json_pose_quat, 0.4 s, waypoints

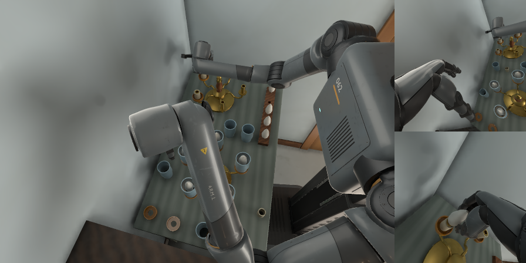R 502 -582 171, -1 -1 -100, -12 -99 1, 17, tips 12 30 122, 25 66 124, 6 61 122, -14 43 56. L 558 50 525, 1 -1 -100, -62 78 -1, 96, tips 17 13 122, 29 -106 123, 6 -107 125, -13 -40 67. Base. Camera 394 319 1018, 12 -51 -86, -99 -9 -8
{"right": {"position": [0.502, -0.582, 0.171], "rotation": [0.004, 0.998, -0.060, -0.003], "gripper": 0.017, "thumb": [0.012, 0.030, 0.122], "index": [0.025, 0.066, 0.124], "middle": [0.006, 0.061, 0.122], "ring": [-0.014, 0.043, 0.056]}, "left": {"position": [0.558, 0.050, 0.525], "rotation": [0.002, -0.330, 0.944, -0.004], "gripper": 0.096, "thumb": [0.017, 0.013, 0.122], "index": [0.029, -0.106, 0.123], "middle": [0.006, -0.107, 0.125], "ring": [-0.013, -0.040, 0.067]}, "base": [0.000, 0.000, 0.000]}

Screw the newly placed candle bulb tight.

{"right": {"position": [0.506, -0.583, 0.174], "rotation": [0.002, 0.998, -0.061, -0.003], "gripper": 0.001, "thumb": [0.014, 0.034, 0.121], "index": [0.025, 0.063, 0.123], "middle": [0.006, 0.060, 0.122], "ring": [-0.013, 0.042, 0.057]}, "left": {"position": [0.559, 0.048, 0.524], "rotation": [0.003, -0.326, 0.945, -0.004]}}
